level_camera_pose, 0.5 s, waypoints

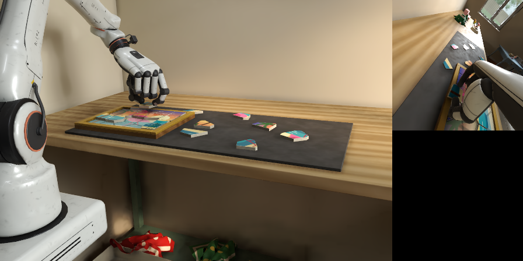R -164 268 1168, 0 100 1, 85 0 -53, 21, tips 24 37 155, 25 94 157, 9 64 89, -14 61 80, -31 59 72. Camera 309, -1 29 96, 100 3 0
R459567542500600501585500447021t500500500i500500500m500500500r500500500l500500500

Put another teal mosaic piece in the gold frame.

R431567520500600500585500448006t501509497i500492497m500500501l501500500
